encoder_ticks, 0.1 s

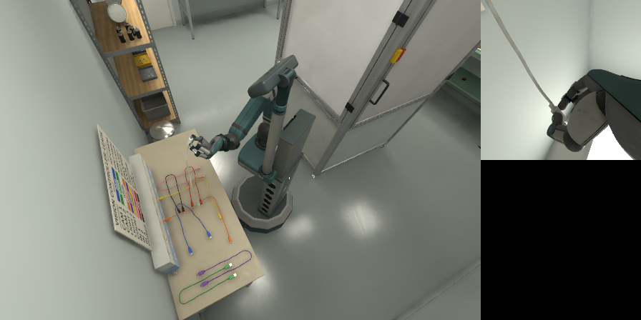R joints -89 -9 124 -67 -108, 102 500 679, 58 47 67, -75 62 21, 2, tips 19 34 107, 19 57 108, 7 45 63. Torso joints 621. Base. Camera -318 761 1283, 33 -43 -84, -79 -61 1
1031,1949,3456,1291,820,2,19,34,107,19,57,108,7,45,63,621,0,0,2048

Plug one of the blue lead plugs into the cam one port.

1031,1948,3457,1290,820,0,19,38,105,19,53,106,7,45,64,621,0,0,2081
